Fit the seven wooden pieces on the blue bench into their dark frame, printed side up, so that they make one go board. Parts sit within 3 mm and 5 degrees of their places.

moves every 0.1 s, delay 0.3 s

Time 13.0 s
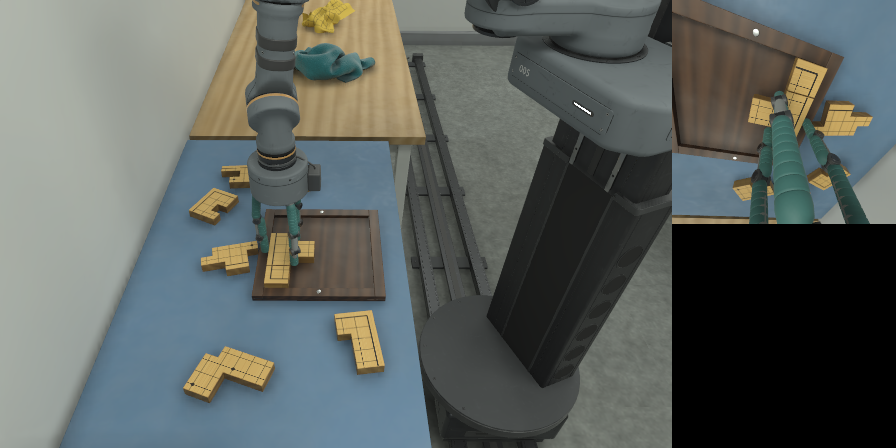C542 R478668421500600500449500414061e494537425

R500501500500500500507
R500501500500500500500
hold
hold
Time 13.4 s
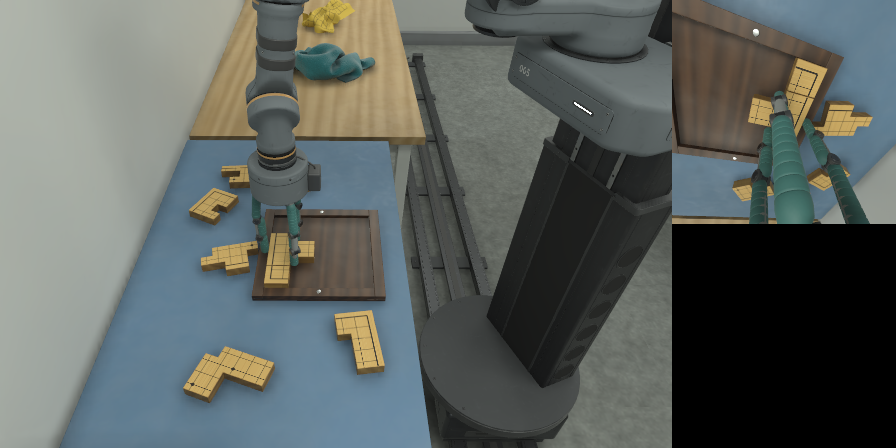C542 R478668421501600499449500414061e494537425

hold
R500493500
R499487500
R496483503500503500500
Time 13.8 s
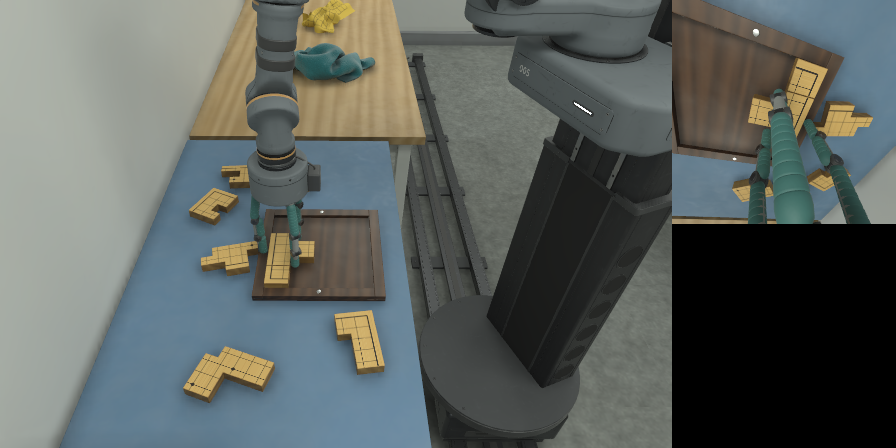C542 R478668421501600499449500414068e494538425

R491484508500506500521
R480491518500513501500
R468497527500521502500
R460500534500527502500
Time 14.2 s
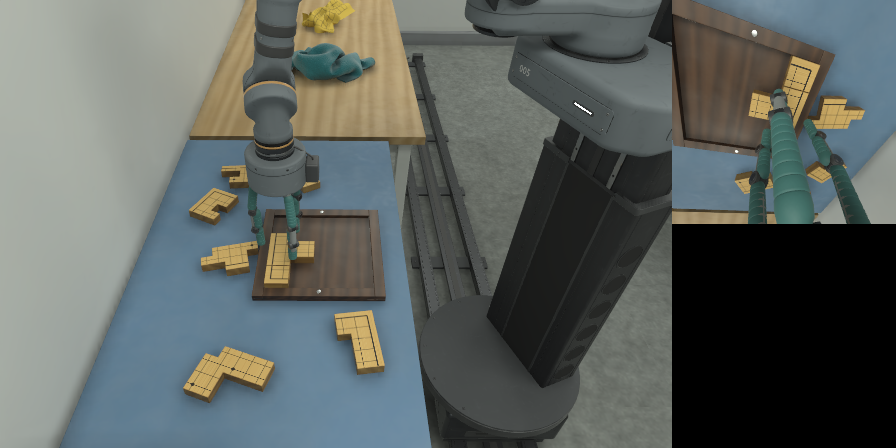C542 R477663421500600499447500415068e495533426

R456500537500529503500
R454501539500530503500
R454500538499530503500
R456500537499529504500
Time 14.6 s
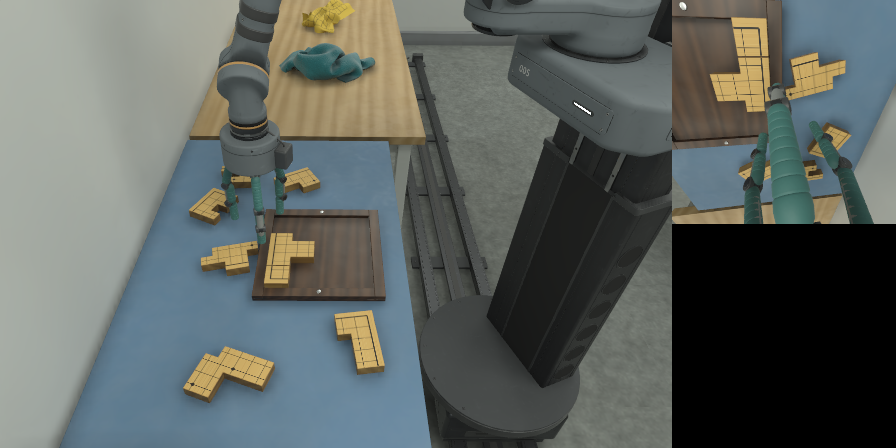C542 R465661432498600500426498433087e493534435

R461500532499525504500
R471500524499518503500
R480500515500512503500
R489503507500506502500
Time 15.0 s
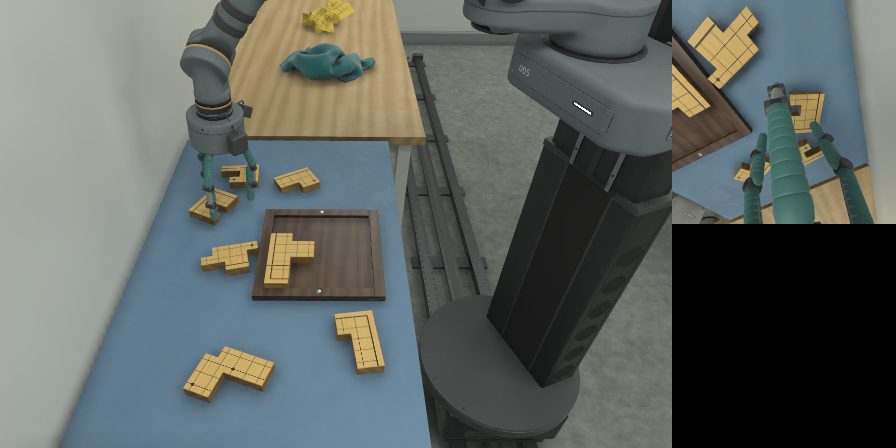C542 R444661450494600500403495477089e491545447

R495506501
R498506500
R499505500
R500503500
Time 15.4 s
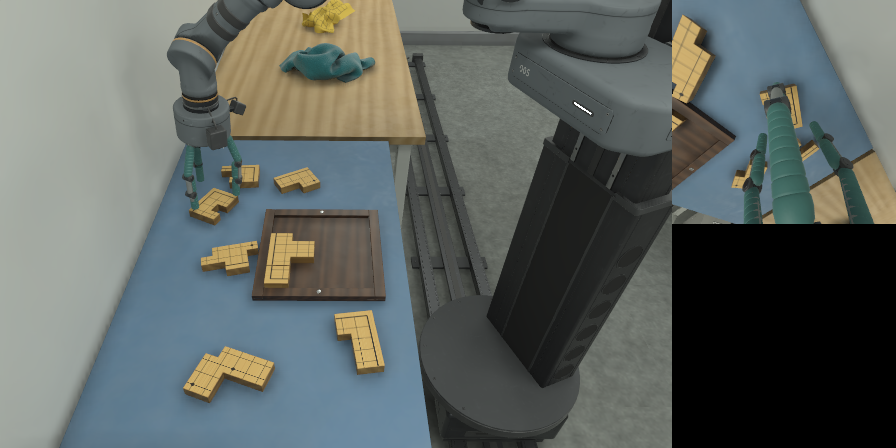C542 R437662456492600500401492493089e491554451

hold
hold
R500501500
hold
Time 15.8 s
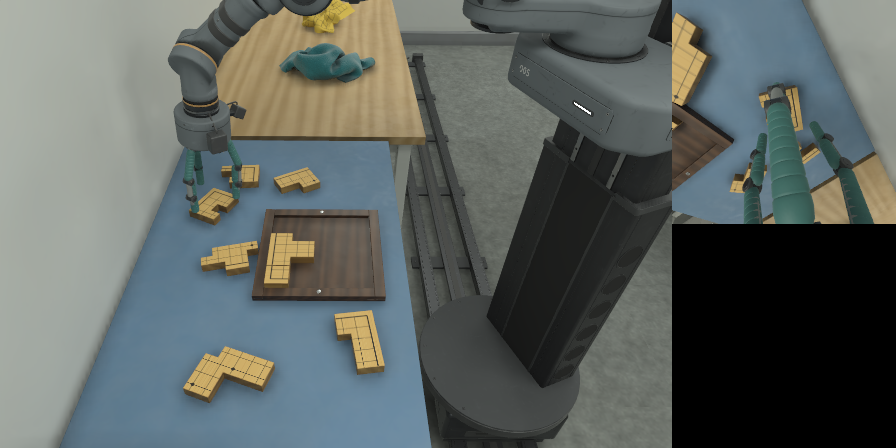C542 R437664456492600500401492492089e492557451

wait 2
R500502499
R500506499
R500511499
R500515499500500500496
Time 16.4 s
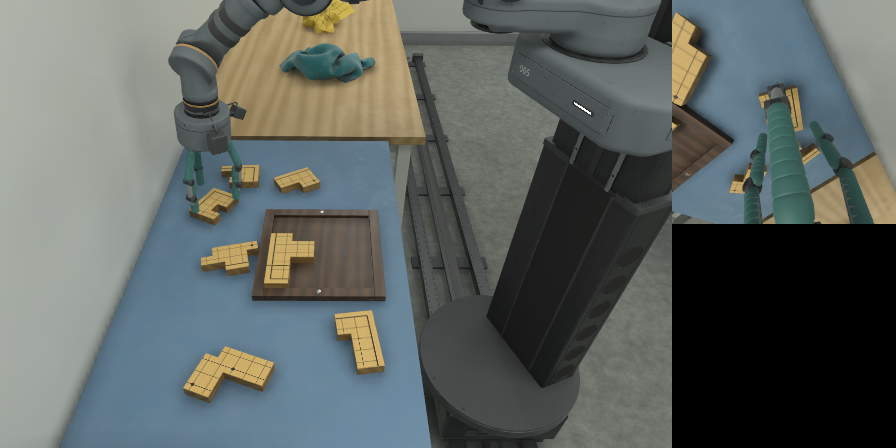C542 R437664456492600500401492492089e492557451

R500513500
R500508500
R500503500
hold
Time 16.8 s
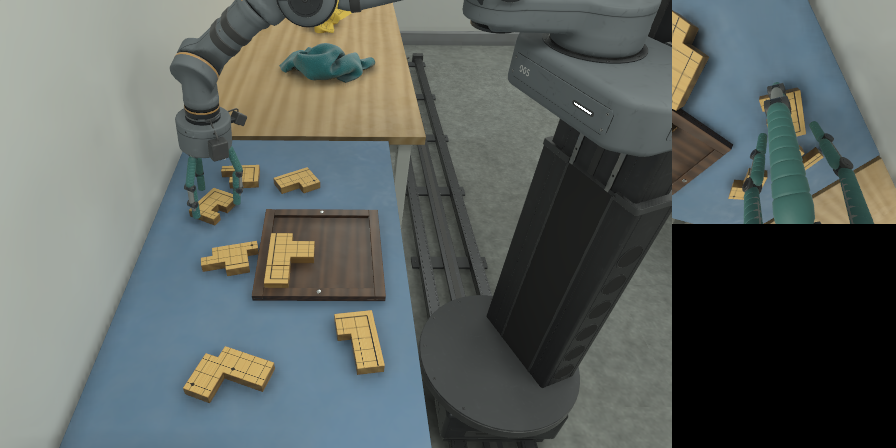C542 R437668455492600500401492492088e492562451

hold
R499500500500500500483
hold
hold
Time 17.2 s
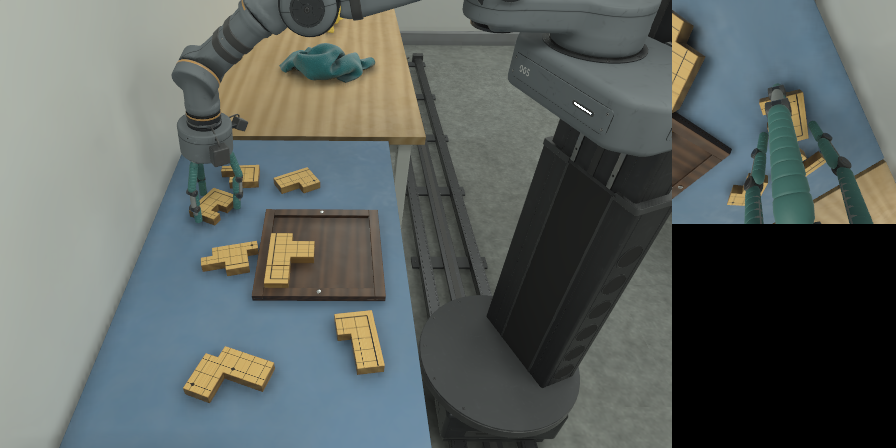C542 R437670455492600500401492492085e493565451

hold
hold
hold
hold
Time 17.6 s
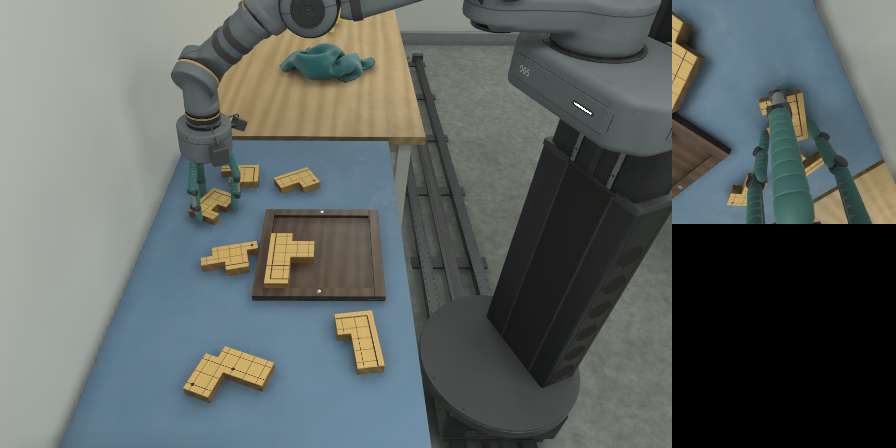C542 R437670455492600500401492492077e493565451

hold
hold
hold
R501493500
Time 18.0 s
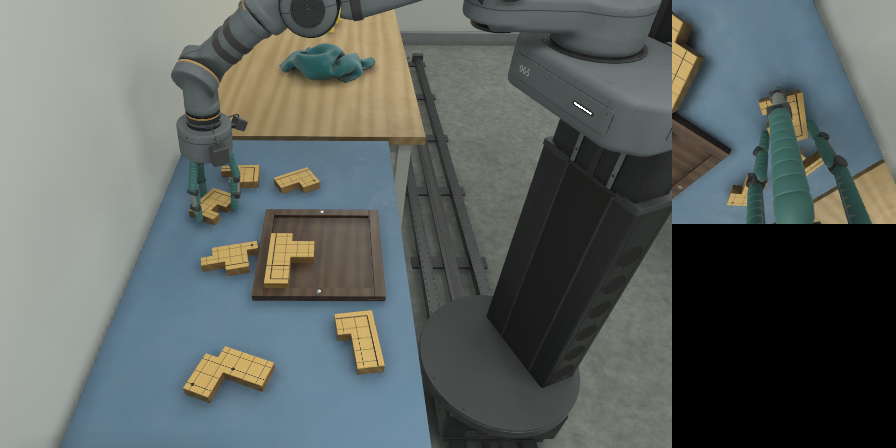C542 R437670455492600500401492492076e493565451

R501485500
R504480499500502500500
R511480497500505500500
R525487493500512499500
R541495489500519499500e504462483
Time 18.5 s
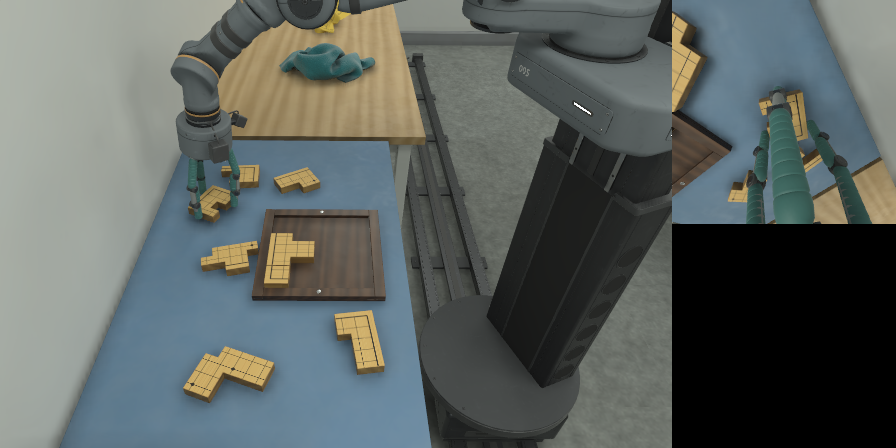C542 R437667455492600500401492492076e492560451

R555500486500524499500e509464479
R563500483500527498500e513469479
R564500484500528497500
R562501485500528497500
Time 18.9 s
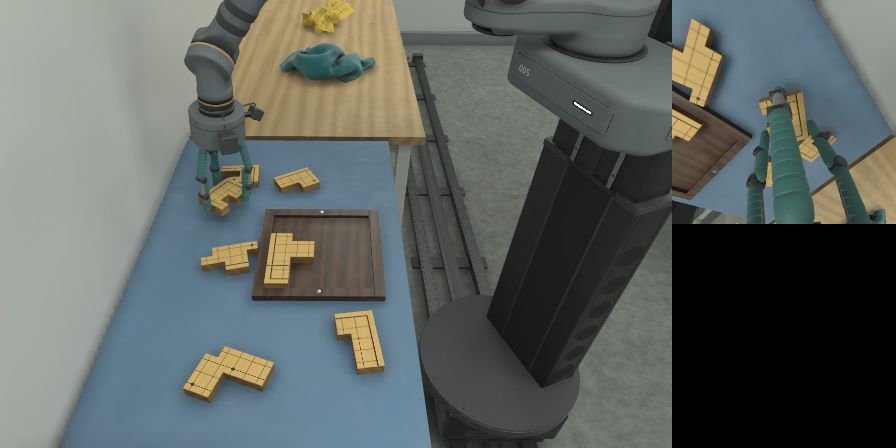C542 R447662453491600501401491510076e492544448

R556501486500525498500
R550501486501522499500
R548501487501521499500
R550501488501522499500
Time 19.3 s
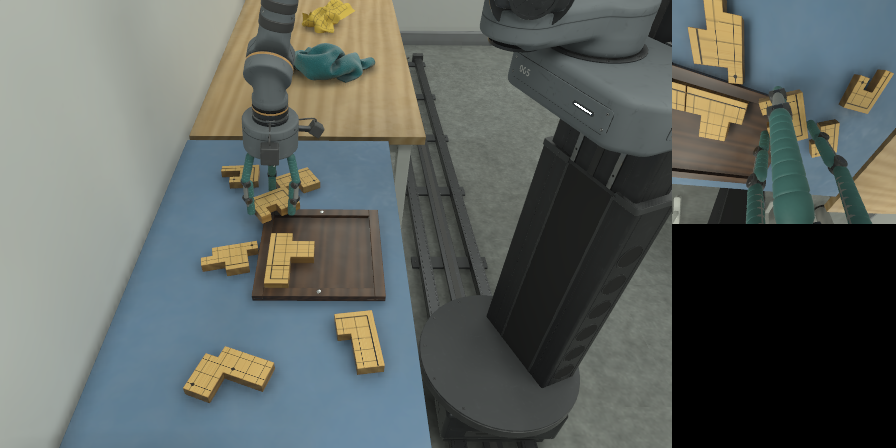C542 R473662446493600504413492549076e498533439

R549501489501522499500
R539501493501518499500
R526501496501512499500
R513506499
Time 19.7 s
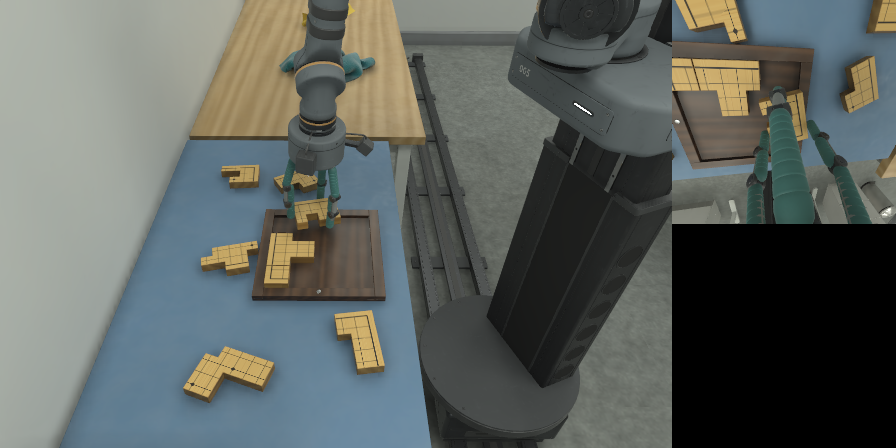C542 R492662441495600506431492572076e514532431

R505511501
R502510501
R501506501
hold
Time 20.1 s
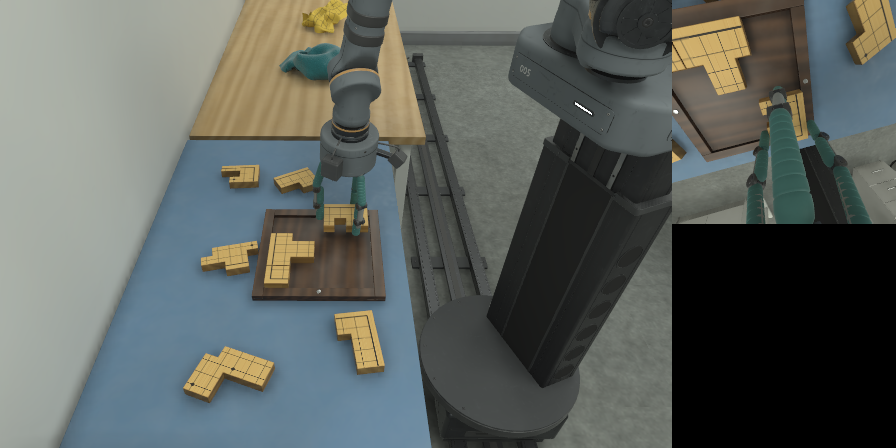C542 R507663438497600508449492586076e526533427

R500501500
hold
hold
hold
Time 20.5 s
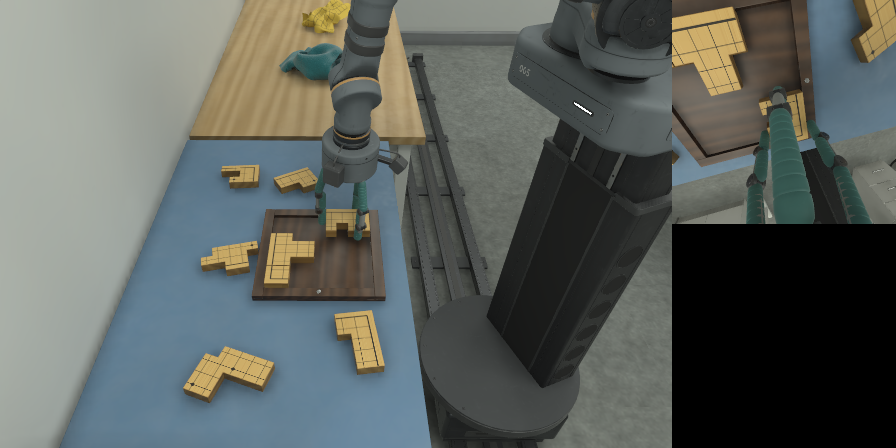C542 R507666438497600508449492586076e526536427

R500501501500501500500
R500503503
R500504502
R500504501
R501504501
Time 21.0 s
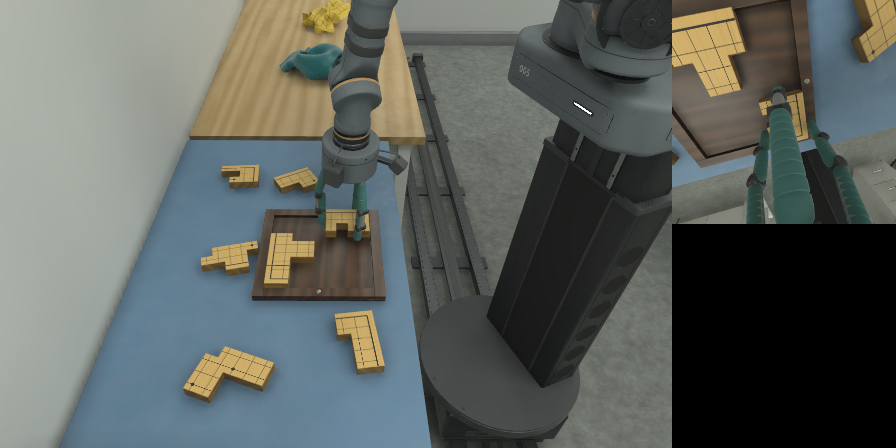C542 R507667438497600508449492586076e526536427

R501503501
R500502501
R500502500
hold
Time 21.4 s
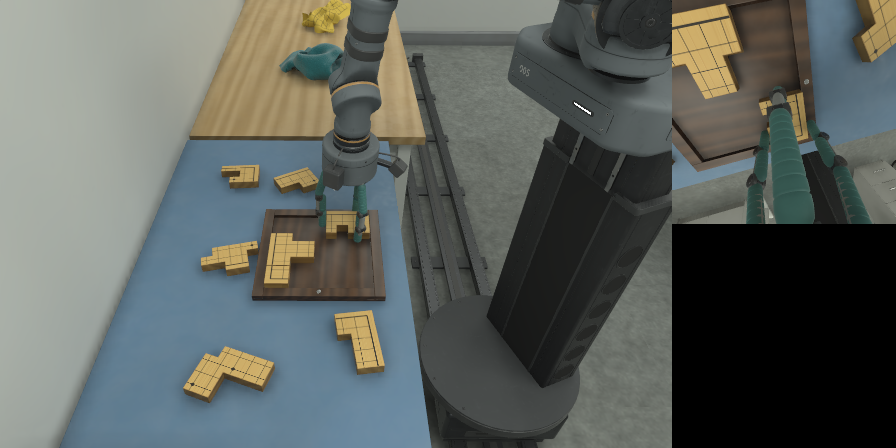C542 R508668439497600508450492586076e526538428

hold
R500500500500500500510
R500500500500500500508
hold
hold
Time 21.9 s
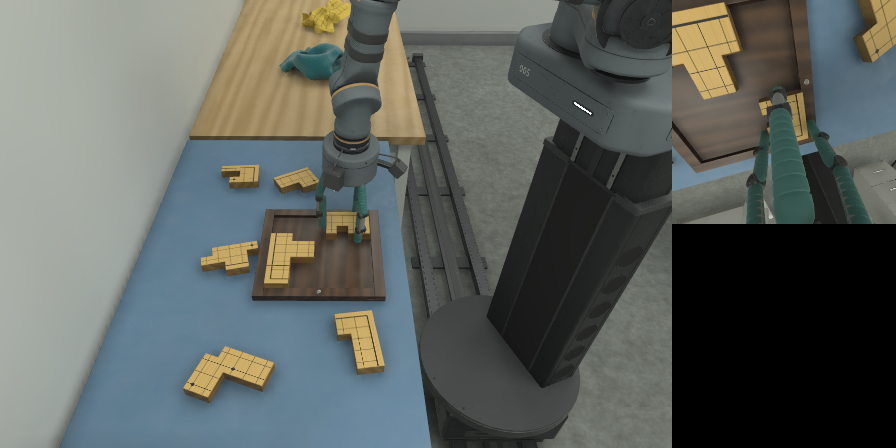C542 R508669439497600508449492586076e526539428

hold
hold
R500493500
R500486501500501500482
R497482507500504500500
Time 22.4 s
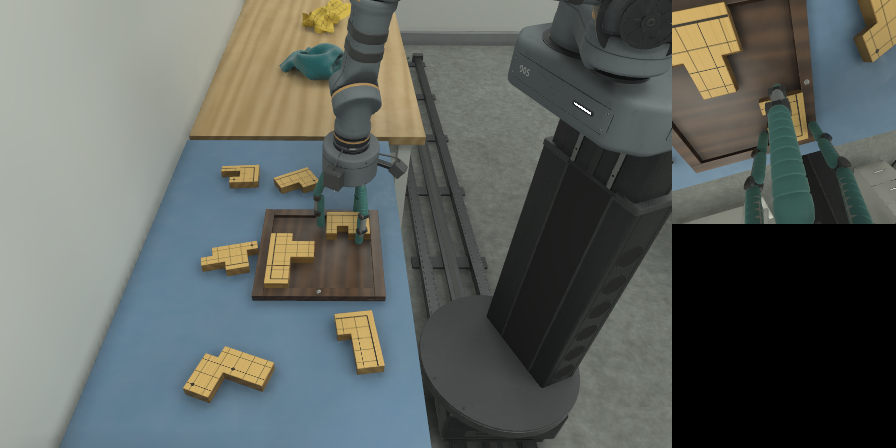C542 R508669439497600508449492586085e526539428

R492484514499508500500
R483490528498515500500
R475497542497523500500
R471501551496528500500
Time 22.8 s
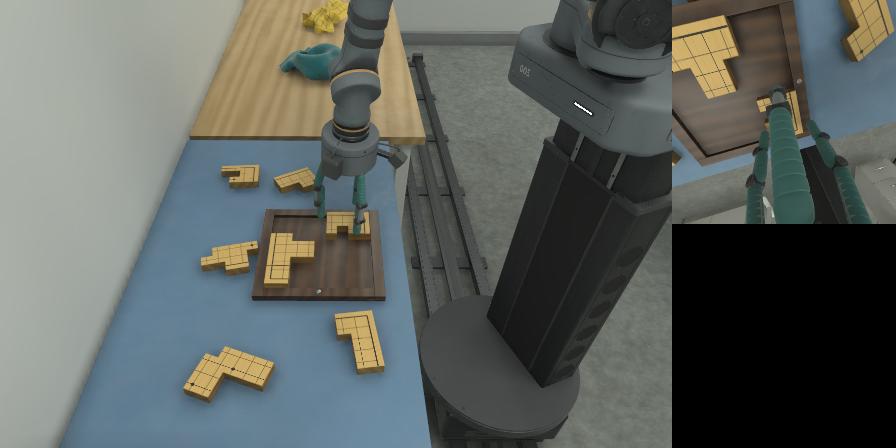C542 R507664440497600508452491587078e526534428

R470501554496530501500
R470500554497530501500
R472500550497528500500e492512537
R478500539498522500500
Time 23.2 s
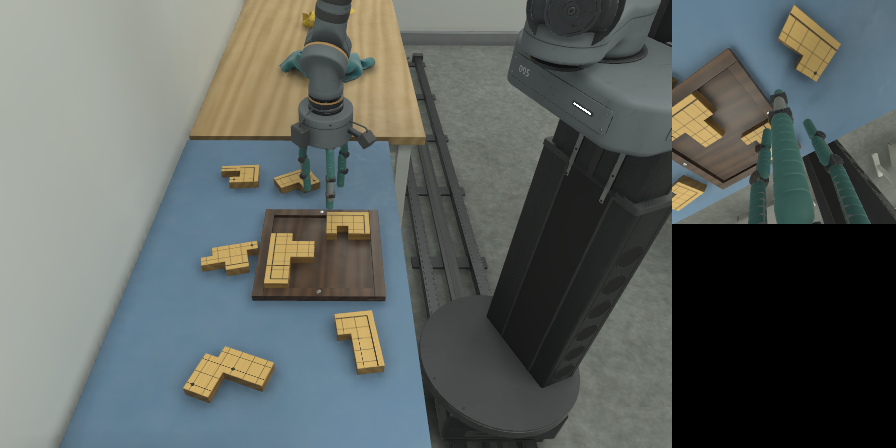C542 R496661459500600504487496599066e515531444

R485500527499515501500
R492503514500507501500
R497506505500502501500
R499507501
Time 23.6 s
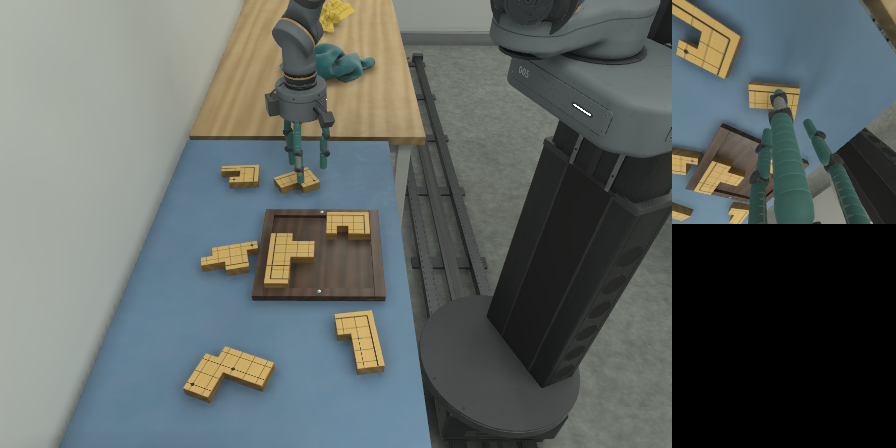C542 R486661477501600500522499598066e510536461

R500506500
R501504500
R500502500
R500501500
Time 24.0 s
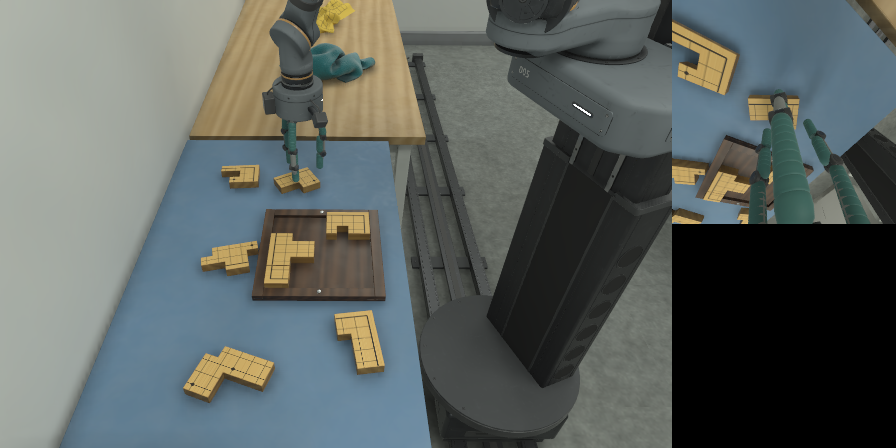C542 R484663481500600500528500596066e509539464

hold
hold
R500502500
R499504500
R499506500
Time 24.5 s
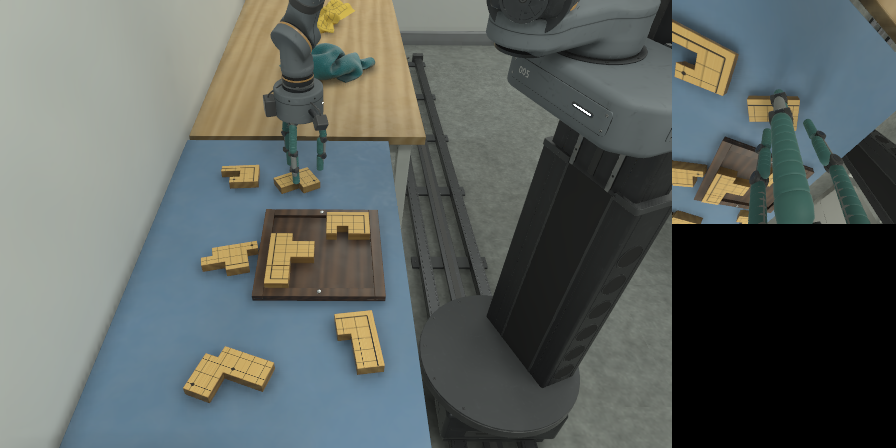C542 R484665481500600500528500596066e509540464

R500508500500500500496
R500508500
R500505500
R500502500
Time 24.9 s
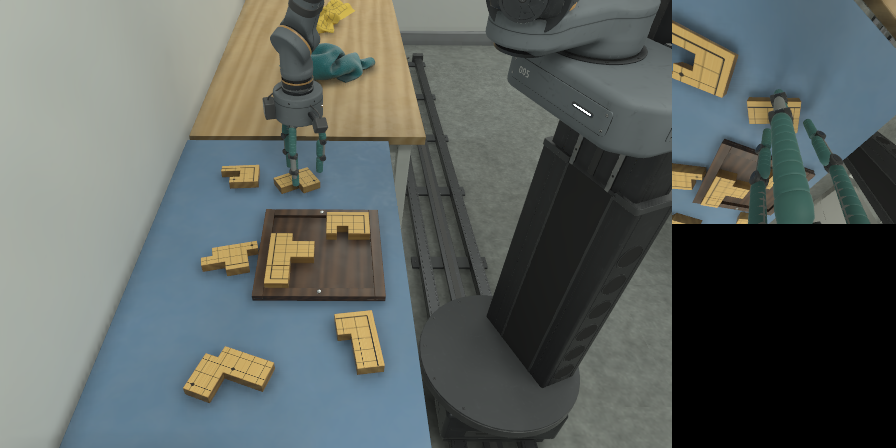C542 R483666481500600500528500596066e508541464

hold
R500500500500500500483
hold
hold
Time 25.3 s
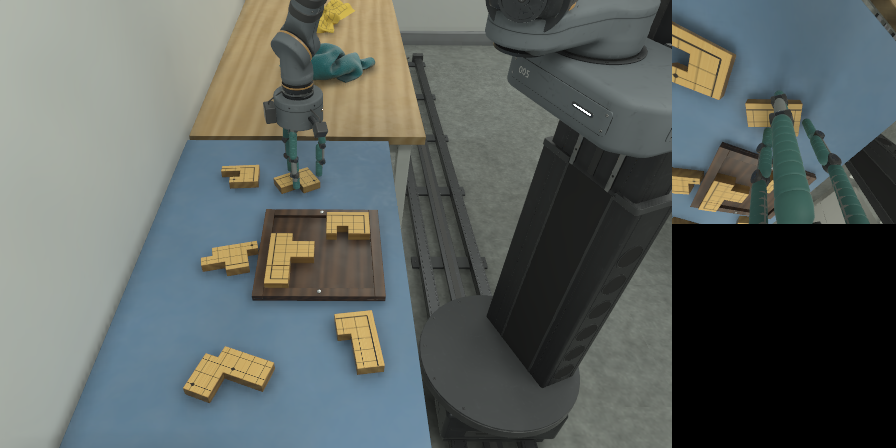C542 R483669481500600500528500596062e508544465

hold
hold
hold
hold
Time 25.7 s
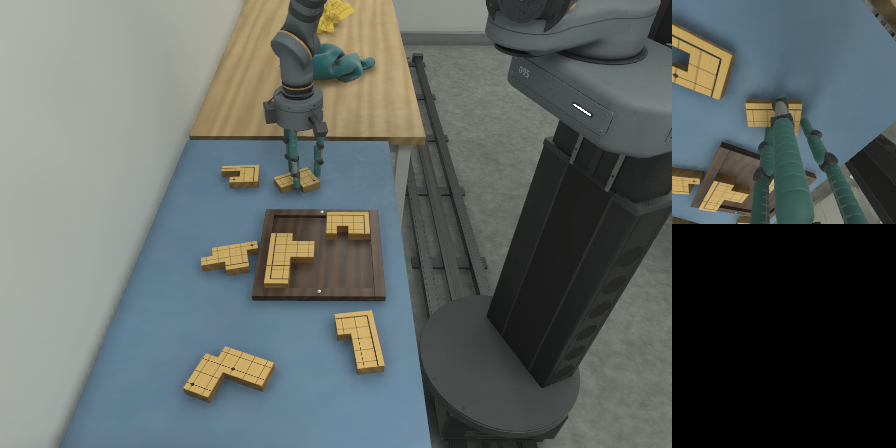C542 R483669481500600500528500596054e508544465

hold
R500493500
R500486500500500500490
R500480497500498500500
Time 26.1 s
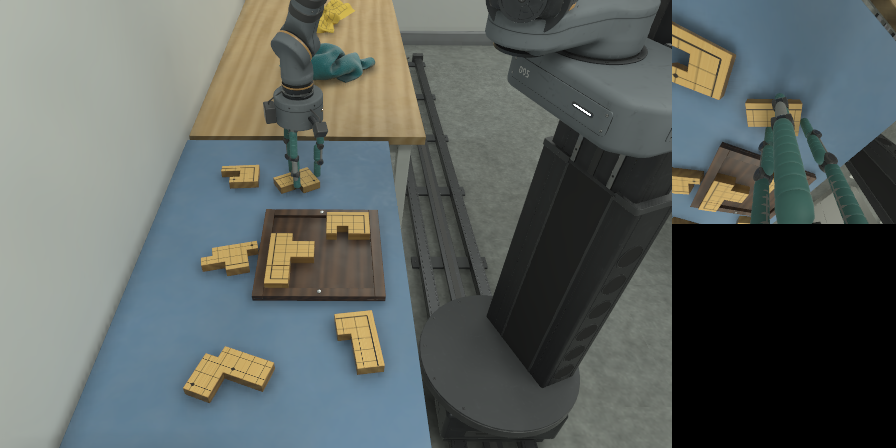C542 R483669481500600500528500596053e508544465

R501480492500493500500
R501487481500481499500
R502496470500469499500
R503500459500459500500
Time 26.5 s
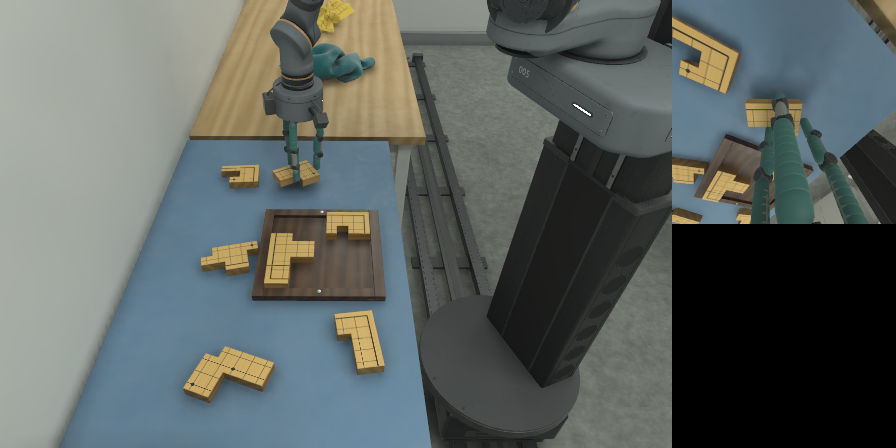C542 R483662480500600500525500597053e509539464

R503500453499453500500
R504499450499451499500
R504500451500450499500
R504500450500449500500
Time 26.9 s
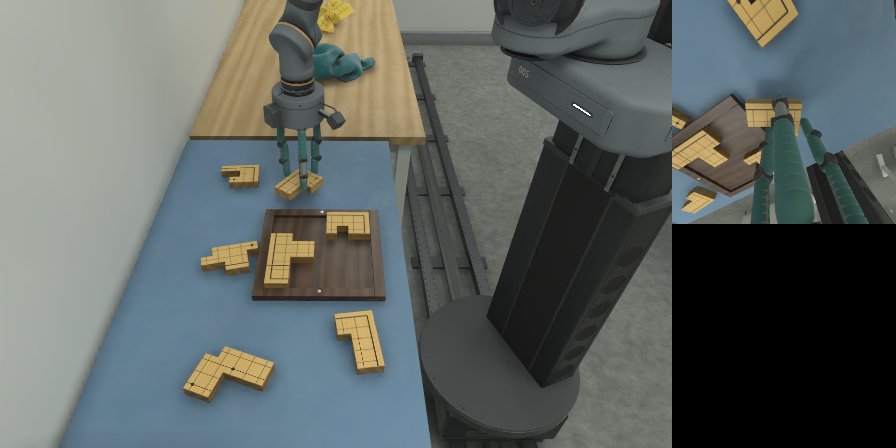C542 R485660465500600500475500597053e508534456

R503500450499450500500e499498463
R503500450499450500500e499498463
R504500451499450500500e498498462
R504500451499450500500
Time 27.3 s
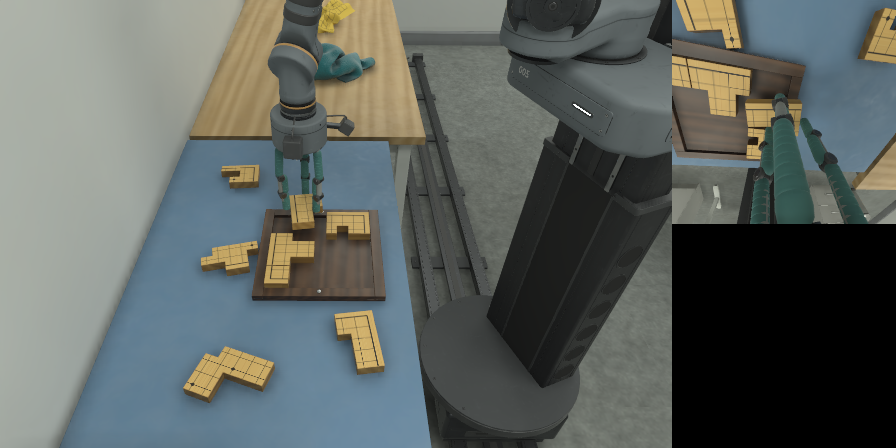C542 R486660444500600500415500553053e505531441

R503499451500450500500
R504501454500454500500
R502499459499460501500
R502500471499471500500
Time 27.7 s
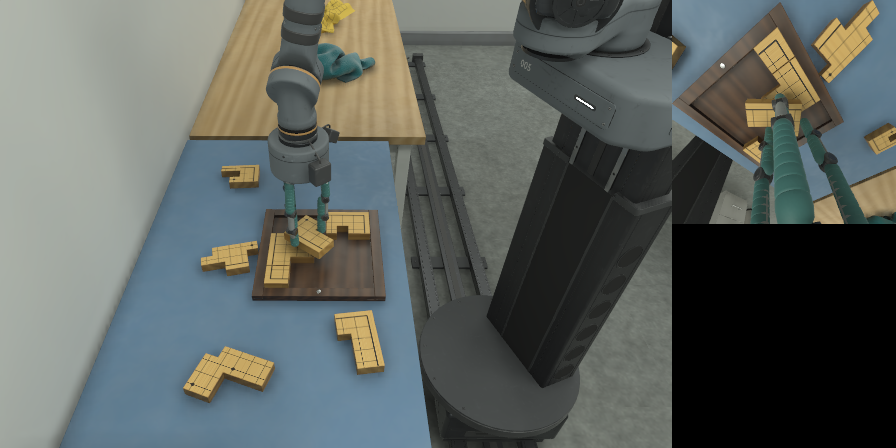C542 R487660422501600499402500480053e505530424

R501500483499483500500
R499502492499493500500
R498503496500498500500
R498503499
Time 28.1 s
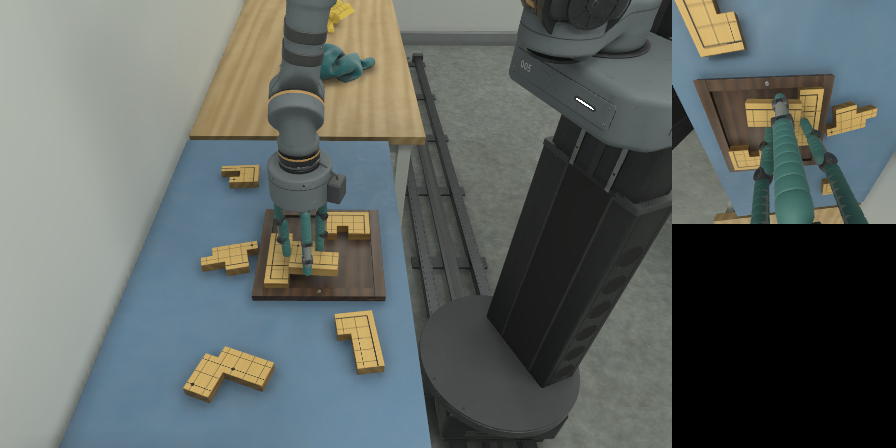C542 R489660407500600500426500433053e506530410

hold
R500500500
R500500500
hold
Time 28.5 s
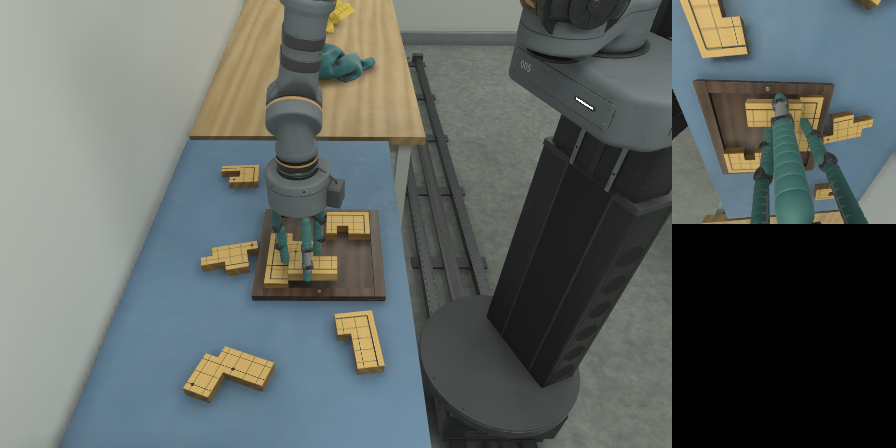C542 R488661405501600499429500430053e505531408

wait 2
R500501499
R500502498
R500502498
R500502499
R500504500
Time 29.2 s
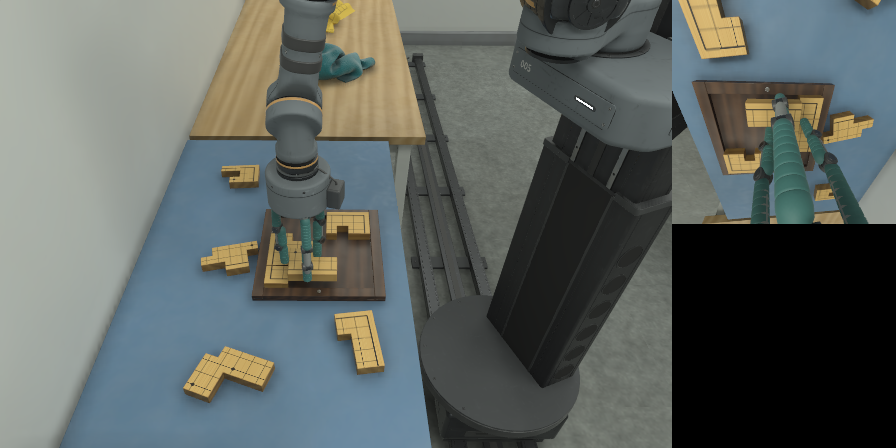C542 R488662405500600499428500430053e505531408

R500505500
R500506500
R500506500
R500505501
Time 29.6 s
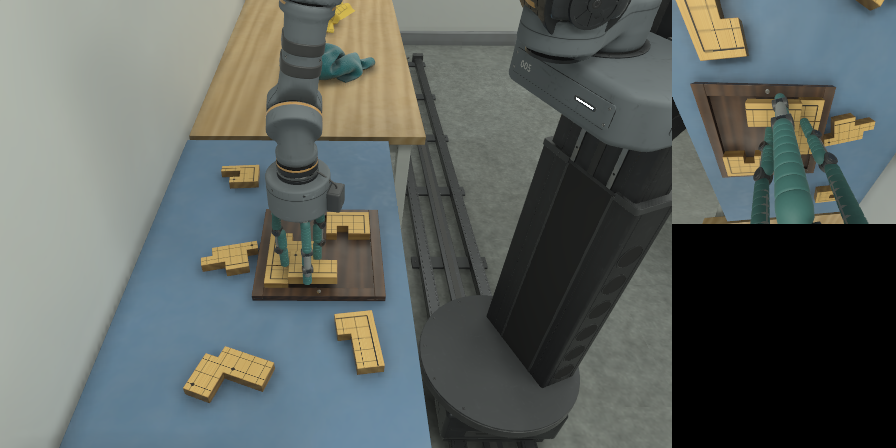C542 R488663405501600499428500430053e505533407

R500504501
R499503500
hold
R500500500500499500500
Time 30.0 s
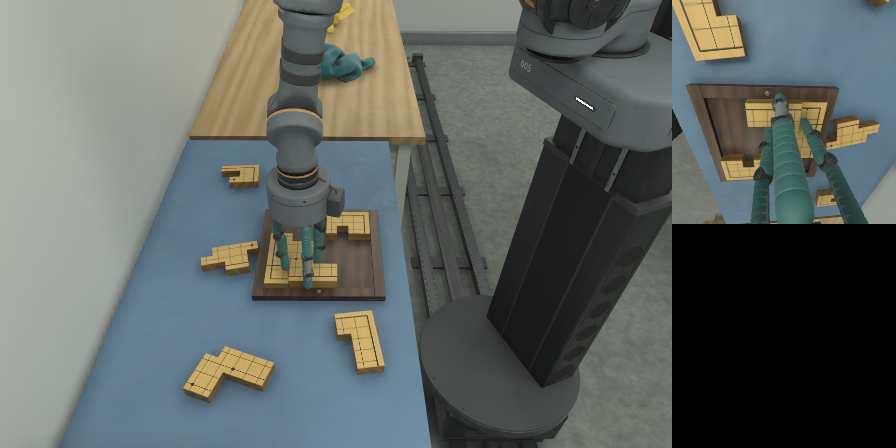C542 R488666405501600499428500430053e504535407

R500500500
hold
R500500500500500500510
R500500500500500500508
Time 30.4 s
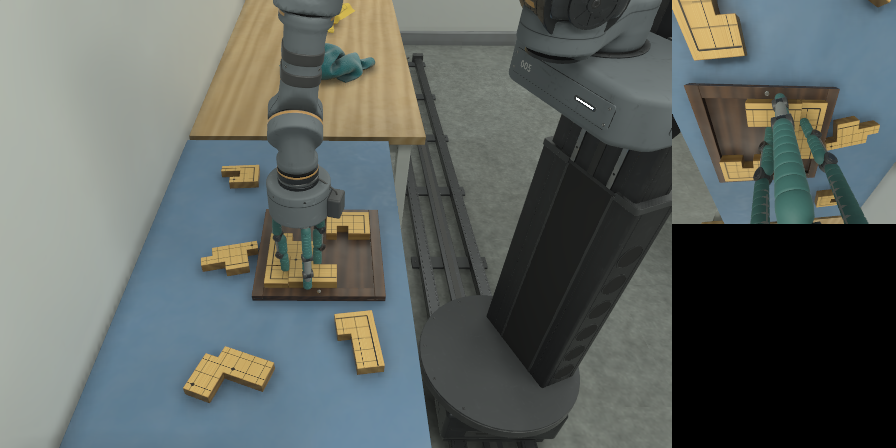C542 R488666405500600499429500430053e504535407

hold
hold
hold
hold
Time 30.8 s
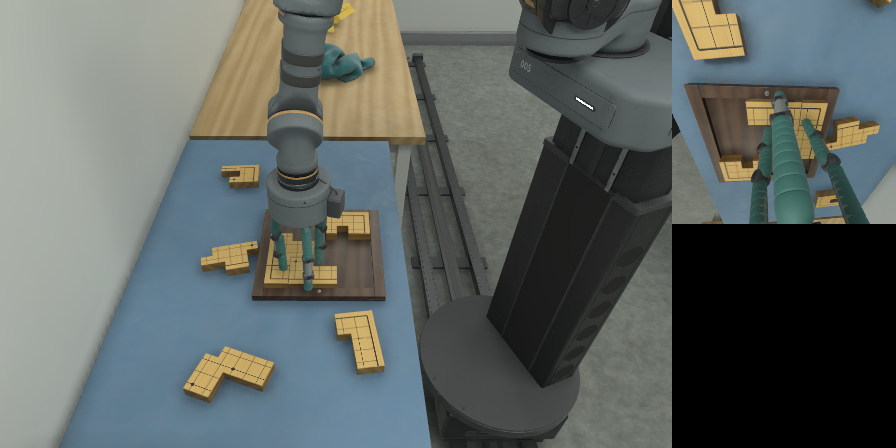C542 R488666405500600499429500430061e504535407

R500494500
R499489500500501500528
R496491501500505500500
R491496503500512500500
R480498506500524500500
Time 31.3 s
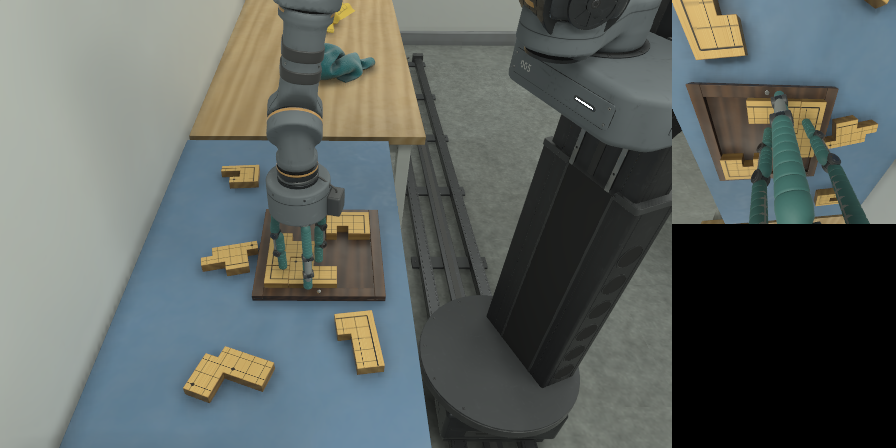C542 R488664405500600499429500430061e504534407

R470500508500535500500
R463500510500543500500
R460500511500547500500
R457500512500549500500
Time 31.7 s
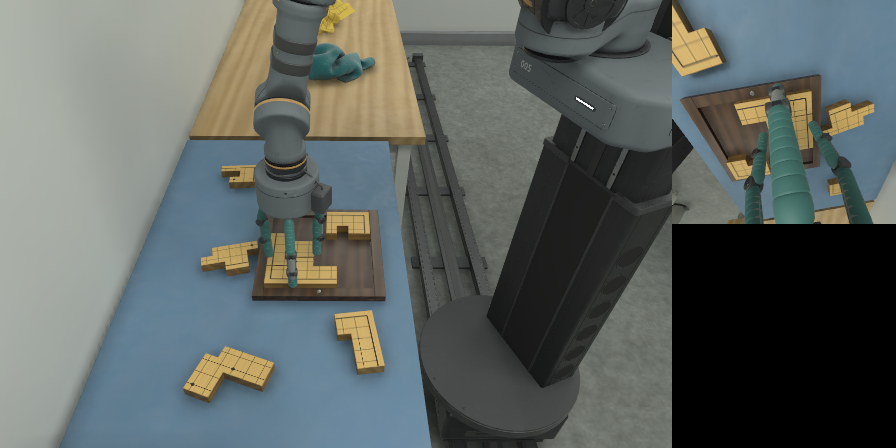C542 R481662407500600500413500451089e504533409

R458501511500549500500
R459500511500548501500
R462500510500544501500
R471500507500533501500
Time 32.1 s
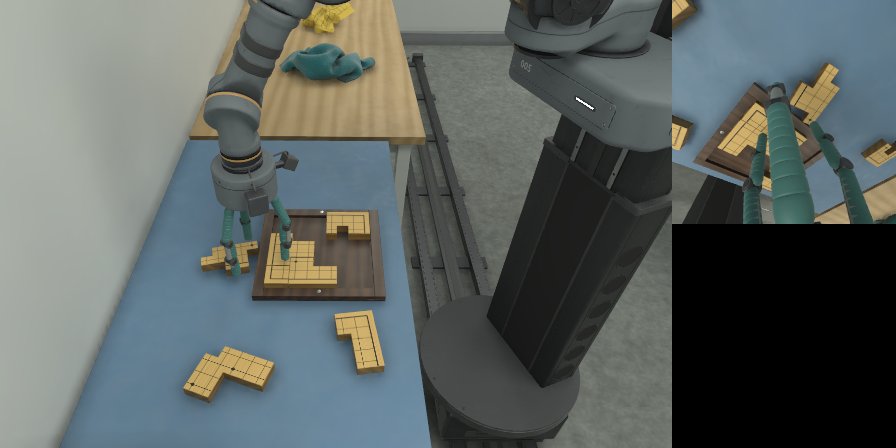C542 R464662411501600500402501520089e500541413

R481500504500522501500
R490502502500511502500
R496505501
R499506499
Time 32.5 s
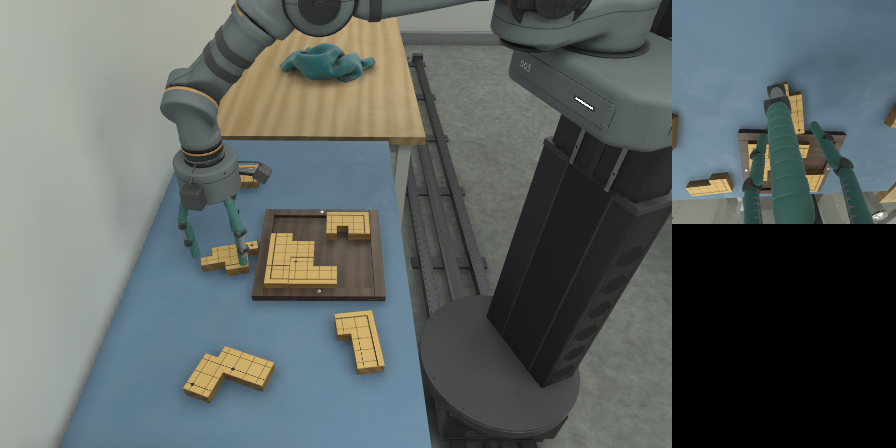C542 R451662415502600500426501568089e496552418

R499506499
hold
R499501500500500500500
hold
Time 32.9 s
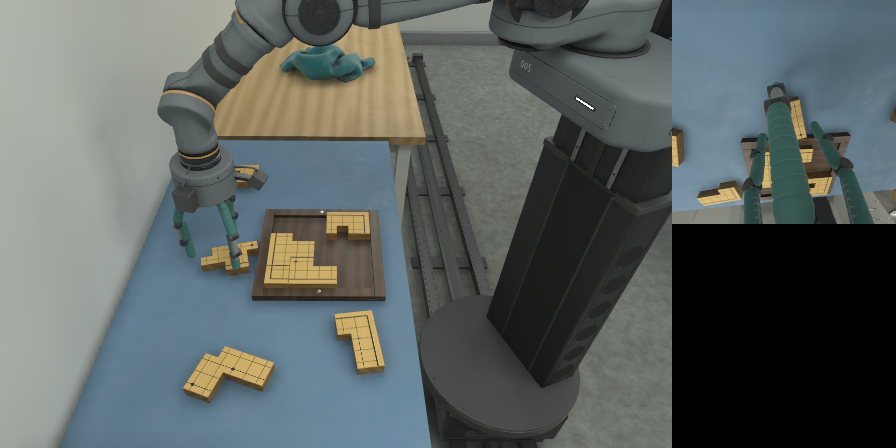C542 R449664415500600500434500575089e496555419

hold
hold
R500502500
R501505500
R501509500
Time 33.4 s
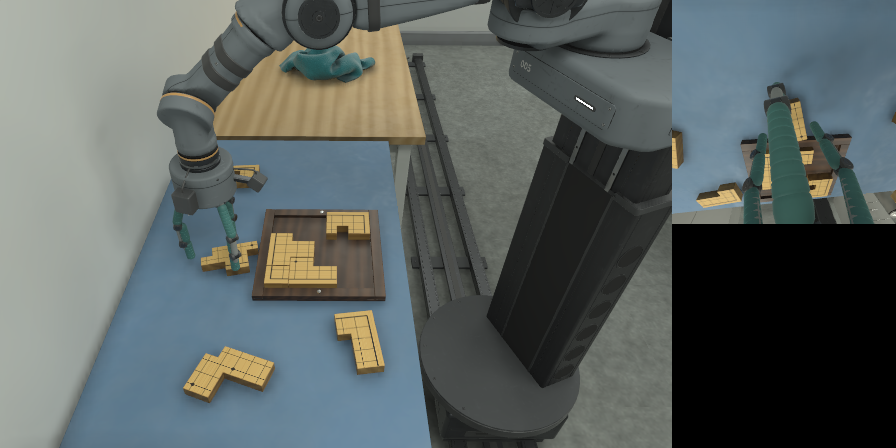C542 R448665415500600500434500575089e496557419

R500511500500500500496
R499509500
R500506500
hold
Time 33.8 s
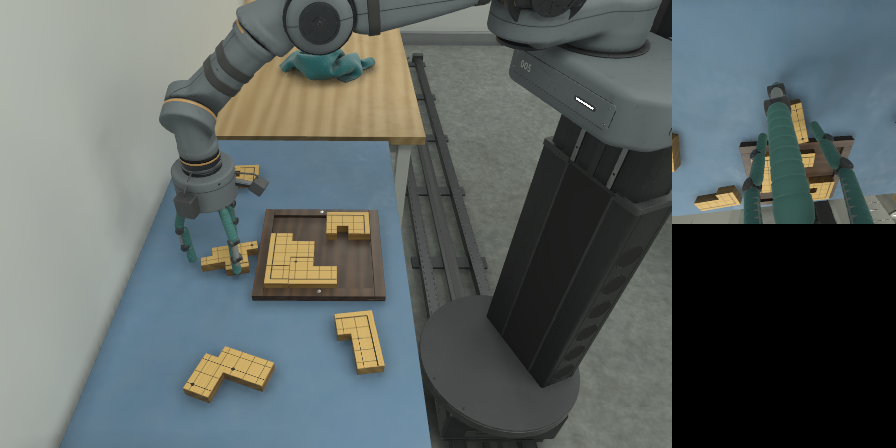C542 R449668415500600500433500575089e496558419

hold
R500500500
R500500500500500500483
hold
R500500500
